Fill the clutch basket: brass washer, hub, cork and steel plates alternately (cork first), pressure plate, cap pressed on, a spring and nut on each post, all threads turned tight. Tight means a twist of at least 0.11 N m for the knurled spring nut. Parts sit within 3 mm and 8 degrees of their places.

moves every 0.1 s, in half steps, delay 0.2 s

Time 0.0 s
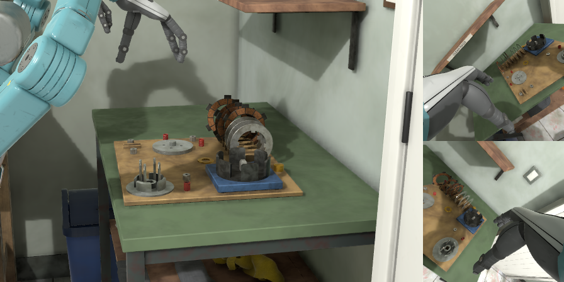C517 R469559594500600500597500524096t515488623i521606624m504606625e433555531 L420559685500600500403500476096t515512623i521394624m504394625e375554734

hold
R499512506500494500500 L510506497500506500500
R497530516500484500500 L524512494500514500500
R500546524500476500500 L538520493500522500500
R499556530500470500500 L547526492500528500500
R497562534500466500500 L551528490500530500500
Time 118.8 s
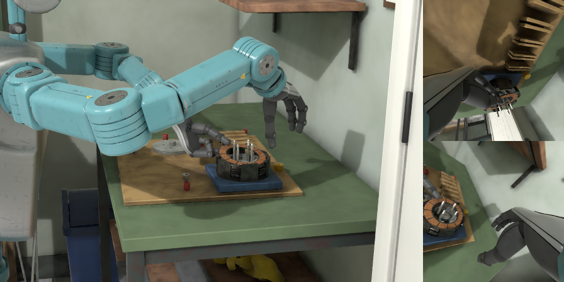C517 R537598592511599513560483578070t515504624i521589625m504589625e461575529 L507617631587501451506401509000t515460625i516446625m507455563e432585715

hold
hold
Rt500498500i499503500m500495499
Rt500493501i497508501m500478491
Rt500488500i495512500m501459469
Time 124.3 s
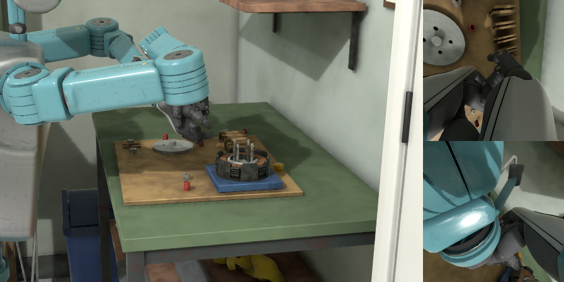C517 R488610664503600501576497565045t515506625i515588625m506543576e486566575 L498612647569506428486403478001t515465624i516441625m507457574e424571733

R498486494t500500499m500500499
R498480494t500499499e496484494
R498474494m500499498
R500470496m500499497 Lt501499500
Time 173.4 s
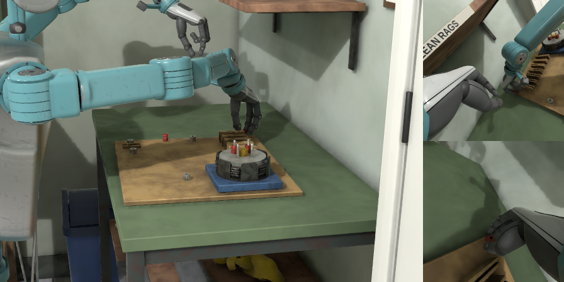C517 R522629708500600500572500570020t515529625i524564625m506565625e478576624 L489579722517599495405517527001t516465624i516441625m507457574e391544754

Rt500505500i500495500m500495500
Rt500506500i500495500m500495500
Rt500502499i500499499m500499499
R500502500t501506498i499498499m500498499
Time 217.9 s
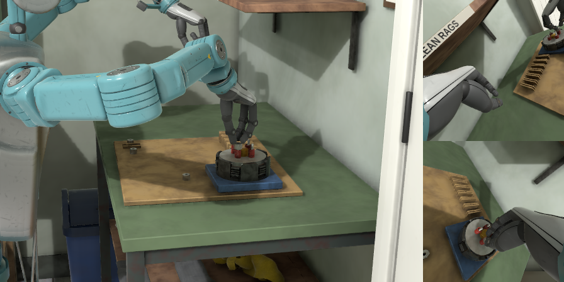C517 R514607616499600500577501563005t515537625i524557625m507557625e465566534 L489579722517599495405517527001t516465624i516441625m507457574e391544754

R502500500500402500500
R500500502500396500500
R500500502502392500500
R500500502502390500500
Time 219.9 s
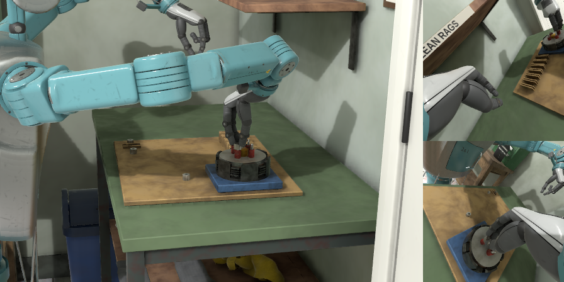C517 R515609616500600499454501589007t513535625i524557625m507557625e477562550 L489579722517599495405517527001t516465624i516441625m507457574e391544754

R498508500502598500500
R498508500502594502500t503504499
R496508500502592500500e484516477
R496508500502590500500e498512494
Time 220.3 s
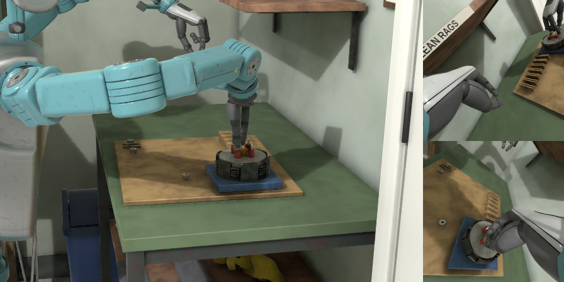C517 R514609616500600499521501598007t514535624i524557625m507557625e467563536 L489579722517599495405517527001t516465624i516441625m507457574e391544754

R498508500500594500500m499499499e511502509
R498508502500600500500t504505500
R498508502502606500500i500498500
R498506502502610500500
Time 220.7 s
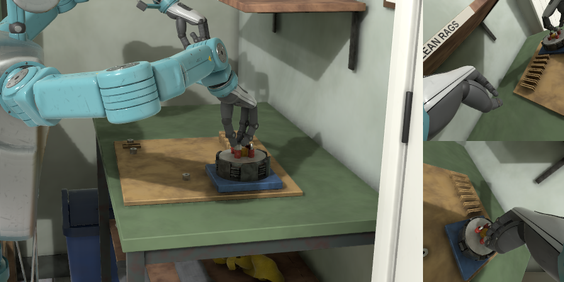C517 R514609616499600499582501557007t515535624i524558625m506557625e466564535 L489579722517599495405517527001t516465624i516441625m507457574e391544754

R498506504500612500500t503505499e543452587
R500508504500614500500m501498500e539446601
R500508502500614500500i499496499e535462607
R500506502500614498500e530480600
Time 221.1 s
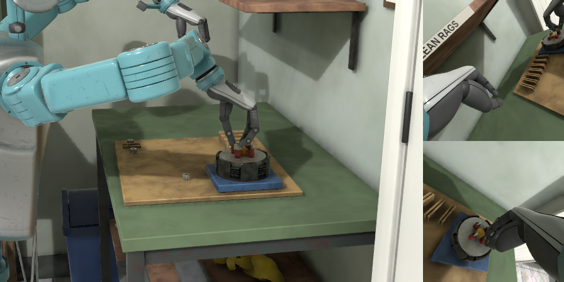C517 R514609616499600501598501481007t515536625i524558626m506558625e474556549 L489579722517599496405517527001t516465624i516441625m507457574e391544754

R500508504498598498500e521486587
R500508504498558500500i499495498m500497499e510492551
Ri498495498e503498518
Rt502505498
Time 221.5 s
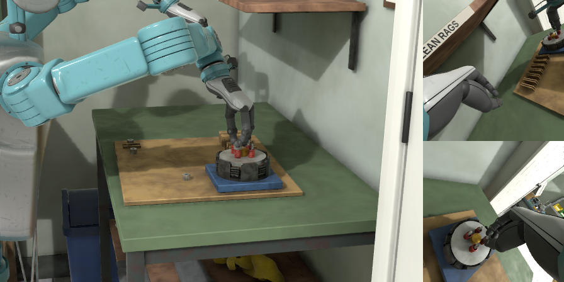C517 R514609616500600500555500417007t516536625i524558626m507558626e480549569 L489579722517599496405517527001t516465624i516441625m507457574e391544754

Ri498495498
hold
R500504502i499494498
R500496502m500497499
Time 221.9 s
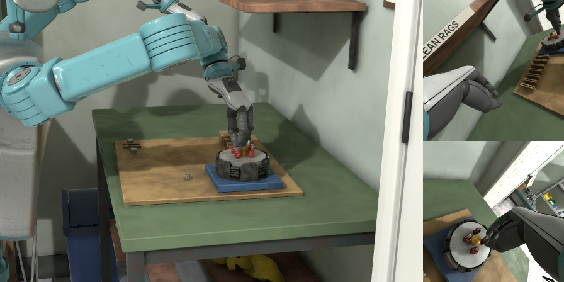C517 R514609616500600500548500412007t516536624i524558626m507557626e480549571 L489579722517599495405517527001t516465624i516441625m507457574e391544754

R500490502502486500500i499494498
R500492500502446500500t501505499
R500496500502408500500t499500500e480508423
R498498500502392500500t498497501
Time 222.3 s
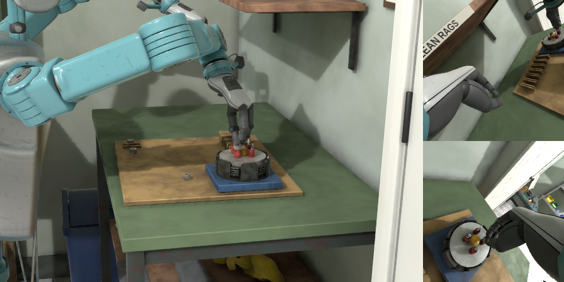C517 R514608616500600500556500417000t517540623i523555625m507557626e479549570 L489579722516599495405517527001t516465624i516441625m507457574e391544754

R498500500502388500500t498496501i500498499e463526399
R500500502502388500500i500499500
R498500502500390500500
R500502500500392500500i500502500
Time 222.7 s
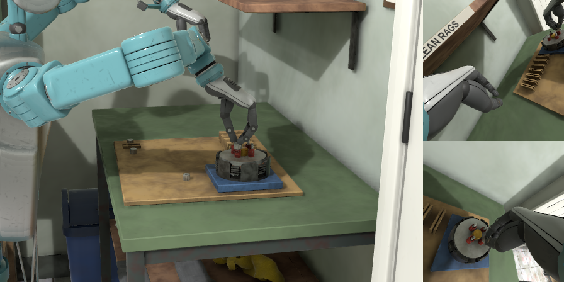C517 R514607616500600501598501482002t515538624i523554624m507555625e474552551 L489579722517599495405517527001t516465624i516441625m507457574e391544754

R500502502500394500500i500503501m500500499
R500502502502398500500m500501500e475528464
R502500500500404500500m500502500
R504500498500408500500m500502501
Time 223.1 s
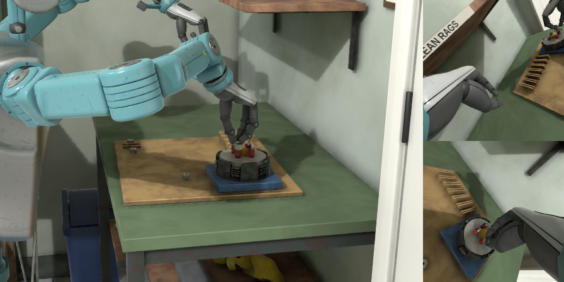C517 R514607616499600500582501558003t515537624i523556625m506554624e466563536 L489579722517599495405517527001t516465624i516441625m507457574e391544754

R502502498500408500500
R502500500500404500500
R500500500500396500500
R500500502500390500500
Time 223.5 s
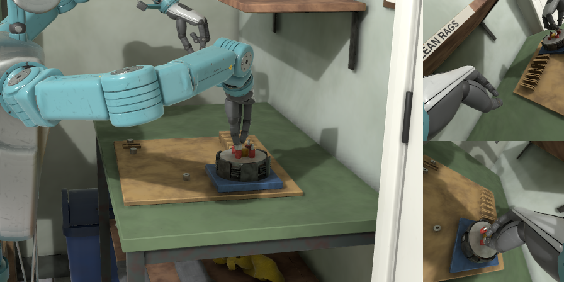C517 R514607616499600500526501596004t515537624i523557625m506556625e466565535 L489579722517599495405517527001t516465624i516441625m507457574e391544754

R500500502500386500500
R500500502500386500500
R500502502500388500500
R500502502500394500500e535488601
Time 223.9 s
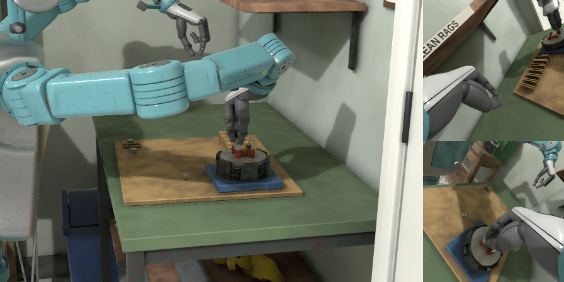C517 R515607616500600499448500585004t515537624i523557625m506557625e476566549 L489579722517599496405517527001t516465624i516441625m507457574e391544754

R500500502498410498500
R500498500498424498500
R500504500498436498500e507476558
R502512500498462498500
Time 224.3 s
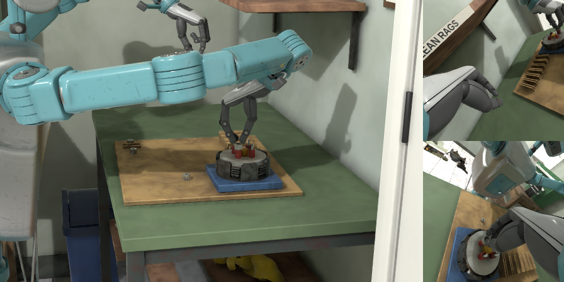C517 R515607616500600500404500529004t515537624i523557625m506557625e484565569 L489579722517599495405517527001t516465624i516441625m507457574e391544754

R500514500498498498500
R500514498500550500500
R502514498500592500500t500499501i501500500
R502512496500610500500e473506398
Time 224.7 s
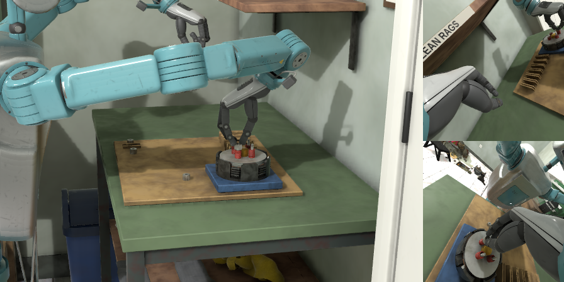C517 R514608617501600500401501513004t515537624i523557625m506557625e485562576 L489579722517598495405517527001t516465624i516441625m507457574e391544754

R500512496500614502500e465502395
R500512498500614502500t502498501e455504395
R500512498500614502500t503498501e449510400
R498512498502612502500e445510414
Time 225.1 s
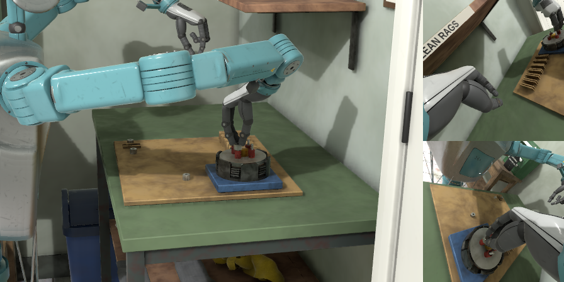C517 R515608616501600499432501573004t513538624i524557625m506557625e480562557 L489579722517599495405517527001t516465624i516441625m507457574e391544754

R498512498502608502500t504497501i499500500
R496512498502600502500
R496512500502594502500t505497501
R496512500502592502500t505497501
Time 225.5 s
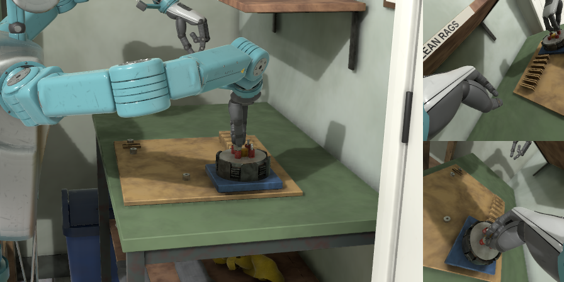C517 R515608616500600499516501599004t513538624i524557625m506557625e469563539 L489579722517598495405517527001t516465624i516441625m507457574e391544754

R496512500502590502500t505496501e493512489
R496512502502592500500e506506505
R496512502502598500500t505496501e520498522
R496512502502604500500e532482544
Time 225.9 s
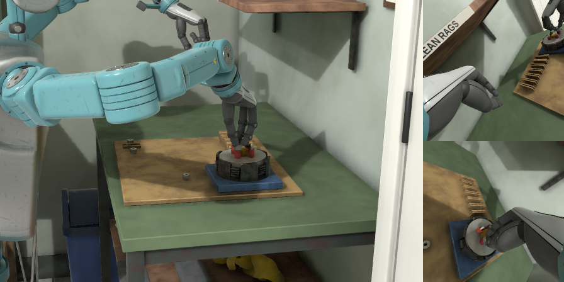C517 R514609616499600499573501568005t514538624i524557626m506557625e465564534 L489579722517599495405517527001t516465624i516441625m507457574e391544754

R498512504502610500500e542466565
R498506504500612500500m500499500e545454585
R498500502500614498500t500503500i500498499e542452597
R498502502500614498500t498503499e537460603
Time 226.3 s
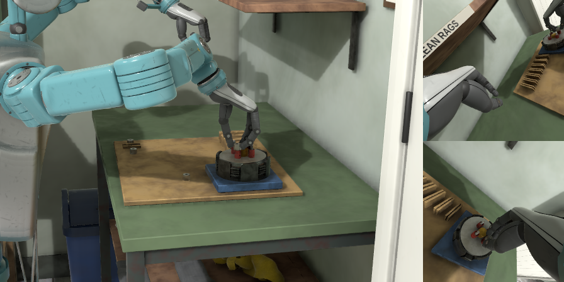C517 R514610616499600500600501497011t519532625i524558626m506558626e471560543 L489579722517599495405517527001t516465624i516441625m507457574e391544754

R498502502500612498500t497504499m500497499
R498500502500608500500t497504499m500496499e520474593
R498500502500572500500t497504499i500498500e507476562
R498500502500528498500t497505499
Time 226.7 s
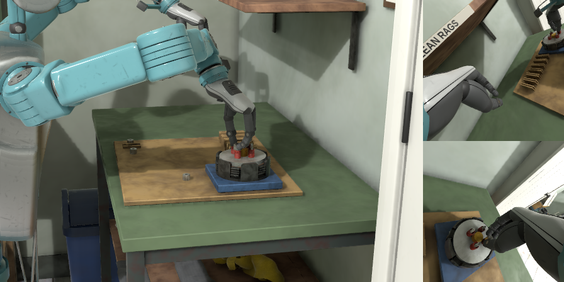C517 R514610616500600501573500431010t518534625i524557625m507559626e479552563 L489579722516599495405517527001t516465624i516441625m507457574e391544754

Rm499494498
Rt498506498i499498499
R498500502t498506498m499493497
R498492502t498507498
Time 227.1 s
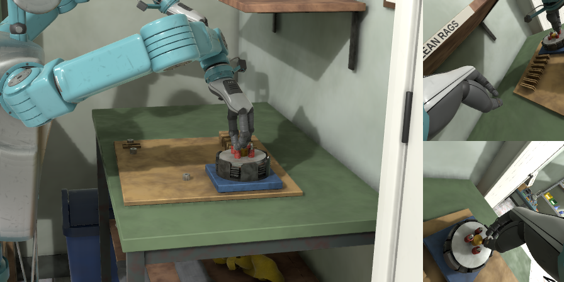C517 R514610616500600500548500412009t516534625i524557626m506560627e480549571 L489579722517599495405517527001t516465624i516441625m507457574e391544754

R496484500500496500500m500492497
R496484500502460500500t497508498
R498490500502416500500m500492496e480500431
R500498498502394500500t500502499e472510410
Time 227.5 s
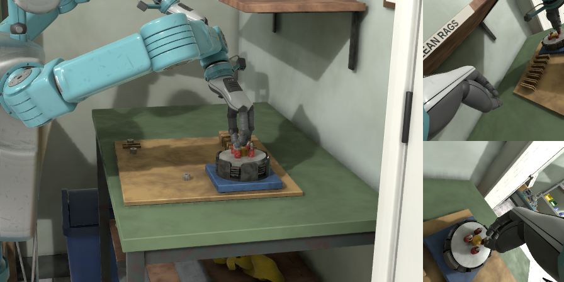C517 R514608617500600500552500415006t515536625i524557625m506558626e480549571 L489579722516599495405517527001t516465624i516441625m507457574e391544754

R500498500502390500500t502497501i500501501
R498500502502388500500t502496501
R498502498500388500500m500502501e460550409
R500500496500390500500m500505503
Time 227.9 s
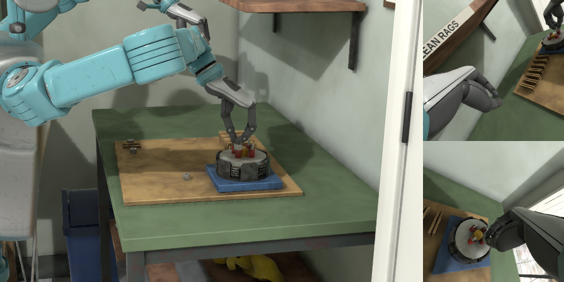C517 R514607617499600501597501476000t514540624i524556625m506552623e474551553 L489579722517599495405517527001t516465624i516441625m507457574e391544754

R502500498500394500500t500499500
R502500498502400500500m500503501
R502500498502404500500e486520481
R502500500500406500500
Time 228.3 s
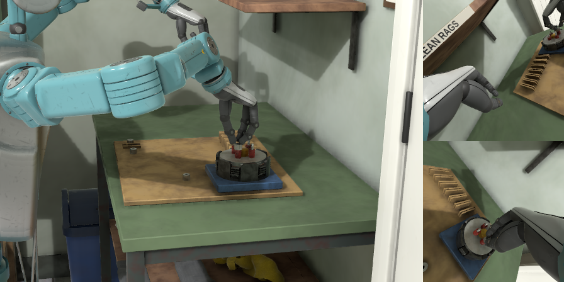C517 R514607616499600500585501553004t515537624i524557626m506556625e466562536 L489579722517599495405517527001t516465624i516441625m507457574e391544754

R502500500500406500500
R502502500500406500500e528520526 Le500500500
R502500500500398500500
R500502500500392500500
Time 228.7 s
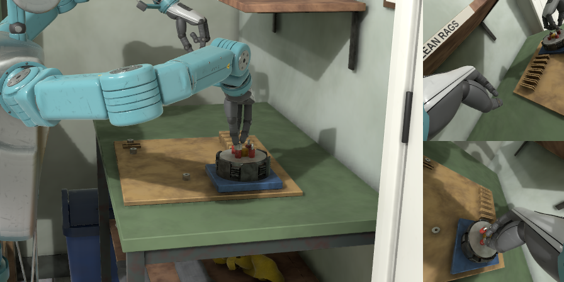C517 R514607616499600500531501595005t515537624i524557626m506557625e466565535 L489579722517599495405517527001t516465624i516441625m507457574e391544754

R500500502500388500500
R502500502500388500500
R502500502500388500500e547490602
R500500502500390500500
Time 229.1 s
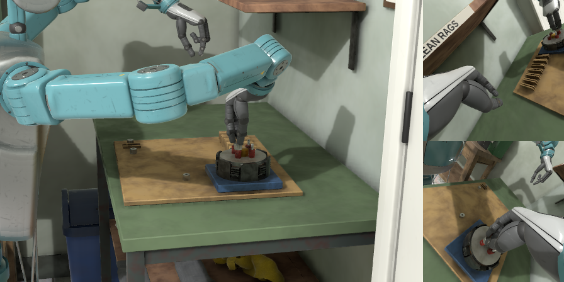C517 R514607616499600499453500589005t515537624i524557626m506557625e476567547 L489579722517599496405517527001t516465624i516441625m507457574e391544754

R500498500500404498500e525488588
R500502500498422498500
R500502500498432498500e507470562
R500508502498454500500
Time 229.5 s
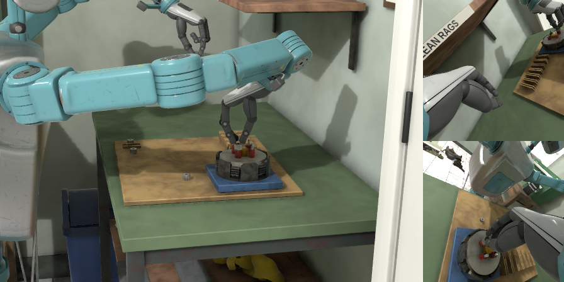C517 R515607616500600500406500533005t515537624i524557626m506557625e484566568 L489579722516599495405517527001t516465624i516441625m507457574e391544754

R502514500498484498500
R502516498500534498500e496498472
R502512498500582498500e488502431
R502512496500606500500i500500499e478510402
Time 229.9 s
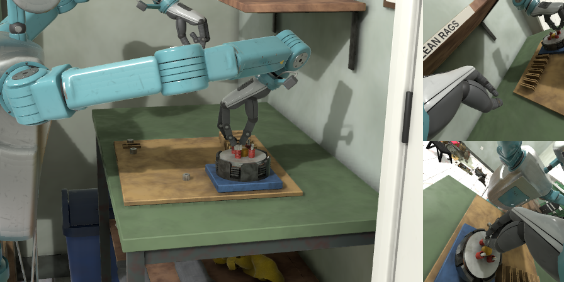C517 R514608616500600499400500507005t515537624i524557626m506557625e485563576 L489579722517599495405517527001t516465624i516441625m507457574e391544754

R502512496500612502500e465510391
R500510496500614502500t503499501i500499499e457508391
R498510498500614502500e449508396
R498510498500614502500e446508406
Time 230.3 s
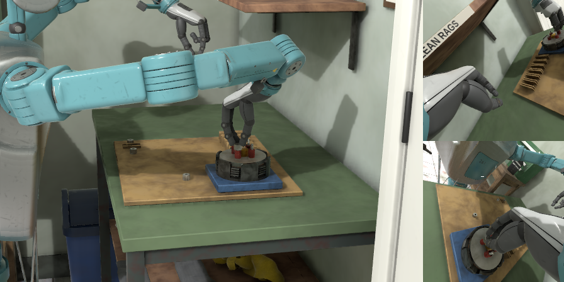C517 R515609616500600499435501576006t513537624i524558625m506557625e481563559 L489579722517599495405517527001t516465624i516441625m507457574e391544754

R498510498502610500500t504501500e445508420 Le500496498
R498508498502604500500t505502500e453504440
R498508500502596502500
R496508502502592500500t505503500i499498500
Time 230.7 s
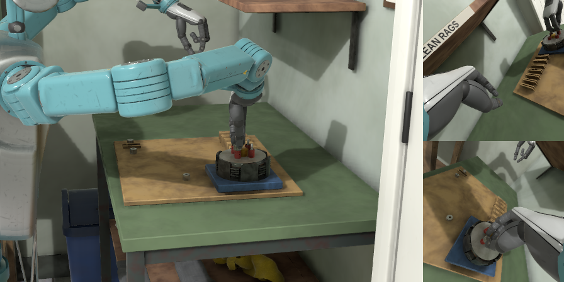C517 R515609616500600499510501599008t513535625i524558625m506557625e470563540 L489579722517599495405517527001t516465624i516441625m507457574e391544754

R494508502502590500500t505503500e489510485
R496508502502590500500t505504500i499497500e502510498
R498510502502596500500e517504517
R496510502502604500500t505504499i499496499m501499500
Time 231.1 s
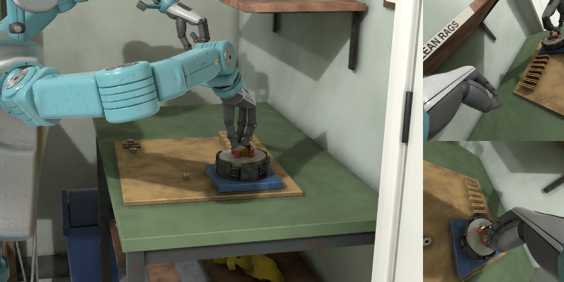C517 R514609616499600499570501571008t514535625i524558626m506557625e465564534 L489579722517599495405517527001t516465624i516441625m507457574e391544754

R496510504502608500500t505505499
R498510504500610500500i499495499e545456583
R499510506500612500500t505505499e544452595
R498510504500614500500t506505498m500499500e539456603
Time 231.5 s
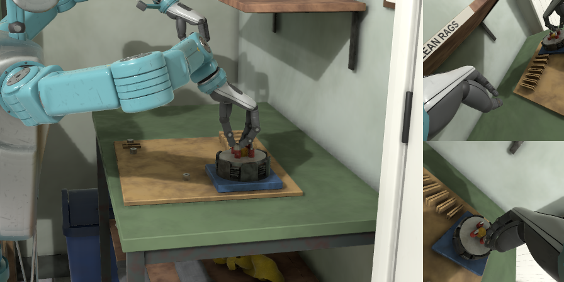C517 R514609616499600500600501503008t514535625i524558626m507557625e470561541 L489579722517599495405517527001t516465624i516441625m507457574e391543754

R500510504500614500500i499494498e535472603
R500510504500612500500t505505498e525472602
R501510506500584498500t505506498m499498500e512476577
R500508504500540498500i499494497e505490538
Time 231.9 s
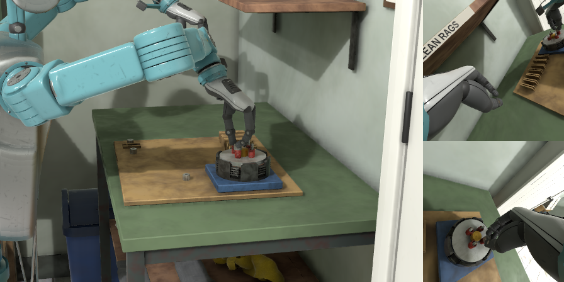C517 R514609616500600501570501428008t515535625i524558626m507557626e478552561 L489579722517599496405517527001t516465624i516441625m507457574e391544754

Ri498493497e503502510
hold
Rt504507499
Rt504506499i499494498m500500499
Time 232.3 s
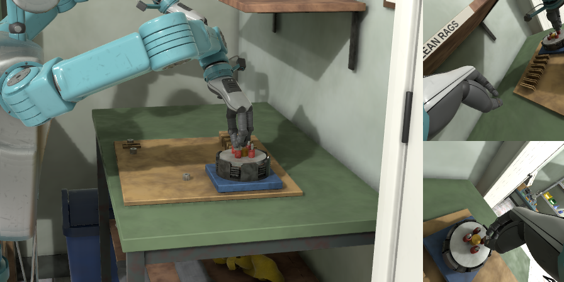C517 R514609616501600500547500412007t516535624i524558625m506557626e480549571 L489579722517599495405517527001t516465624i516441625m507457574e391544754

R500504504t504501499i499499498m500506499
R500496504t504500499i499500498m501507499
R502492502500474500500t503499499i499500498m501506499
R500494500500432500500t500498499i499501499m500502500
R498498498502406500500t497496500i500504501
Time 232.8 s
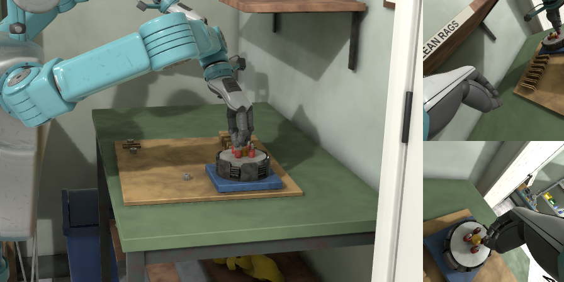C517 R514609617500600500547500412009t518536624i523559624m506561625e480548571 L489579722517599495405517527001t516465624i516441625m507457574e391544754

R500500498502398500500t496496501i501504502e472520406
R500502500502398500500
R500500500500398500500e464538411
R500504498500424500500
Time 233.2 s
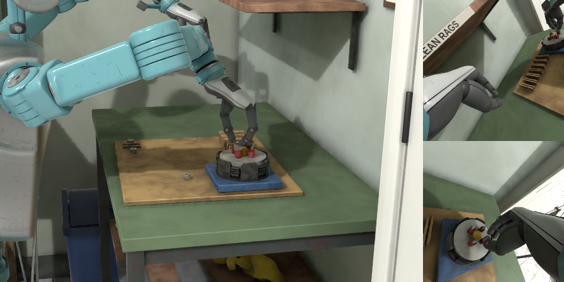C517 R514608616500600501589500455015t517532624i523562624m506563625e476551556 L489579722517599495405517527001t516465624i516441625m507457574e391544754

R500512498500464500500
R500518500
R500516502
R500510500
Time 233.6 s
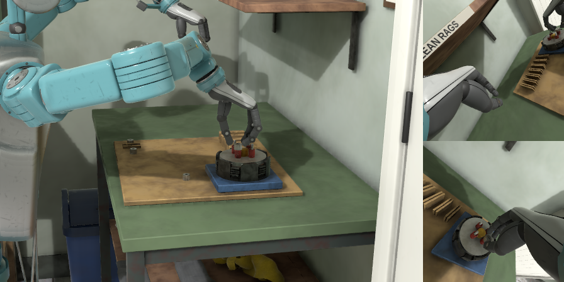C517 R514608616500600501600500506017t515531624i524563625m506563625e470557543 L489579722517599495405517527001t516465624i516441625m507457574e391544754

hold
hold
Rt500501500
Rt500505500i500495500m500496500
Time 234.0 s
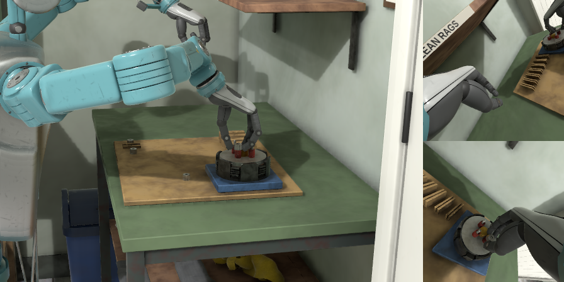C517 R514611616500600500600500508017t515531624i524563625m506563625e470558543 L489579722517599495405517527001t516465624i516441625m507457574e391544754

hold
Rt500505500i500495500m500496500
Rt500501500i500499500m501500500
Rt501509497i499496498m500497498
Rt502517494i498492497m499493497
Rt502521491i498489495m499490495
Rt502520492i498490496
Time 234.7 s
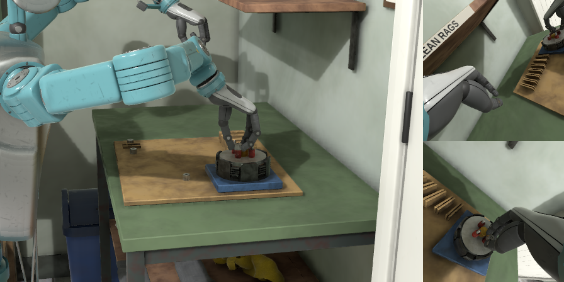C517 R514611616500600500600500508009t516535624i524559625m507560625e470558543 L489579722517599495405517527001t516465624i516441625m507457574e391544754

Ri498489496m500490496
hold
Rt502520492
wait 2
R500500500500516500500
R500500502500540500500
R500500502500556500500e520468550
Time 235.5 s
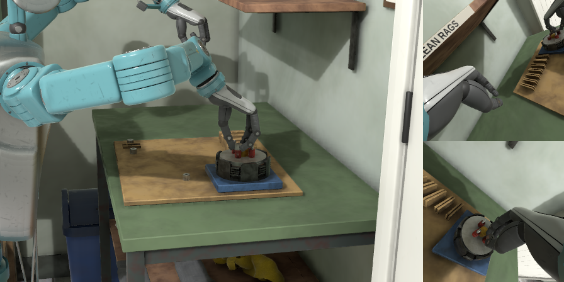C517 R514611616500600500600500508007t515537624i525558625m507559625e470558543 L489579722517599495405517527001t516465624i516441625m507457574e391544754

R500500502500562500500
R502498502500562500500
R502500502500562500500
R502500502500562500500
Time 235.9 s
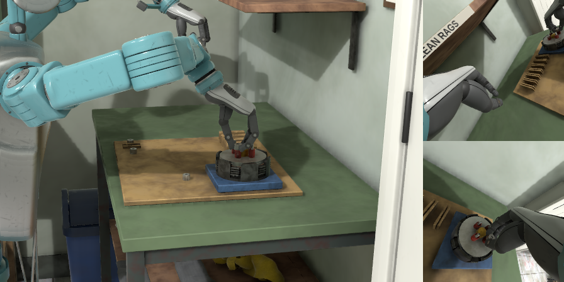C517 R514611617500600501596500471007t515537624i525557625m507559625e474553552 L489579722517599495405517527001t516465624i516441625m507457574e391544754

R502500502498562500500e515484557
R502500502498560500500
R502498500500560500500
R502500500500546500500
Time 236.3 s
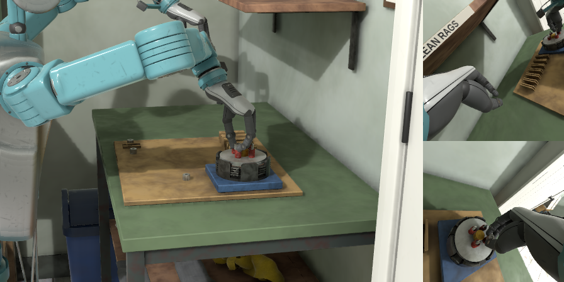C517 R514611617500600501573501431007t515536624i524557625m507559625e479550564 L489579722517599496405517527001t516465624i516441625m507457574e391544754

Rt504520492
hold
R500500500500500500500
hold
